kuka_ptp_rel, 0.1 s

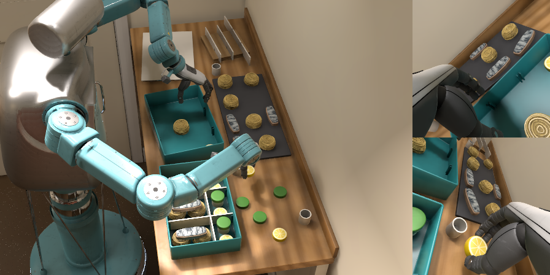R joints 81 48 -71 81 98 -62 -36, 578 -230 67, 0 0 -100, 47 88 0, 35, tips 15 23 124, 21 72 125, 4 73 125. L joints 106 31 -101 124 58 -83 100, 457 77 99, -6 -3 -100, -100 -4 6, 67, tips 15 -5 125, 21 -88 126, 4 -88 126. Torso joints 276. Base. Camera 273 -1357 1386, 11 69 -71, 99 -15 0

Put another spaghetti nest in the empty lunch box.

R: PTP_REL {A1 0.74, A2 -1.14, A3 0.23, A4 1.64, A5 0.14, A6 -1.31, A7 0.28}
R: GRIP(19.6)
L: PTP_REL {A1 -0.61, A2 3.87, A3 0.07, A4 -4.37, A5 3.53, A6 6.34, A7 -12.19}
L: GRIP(67.5)
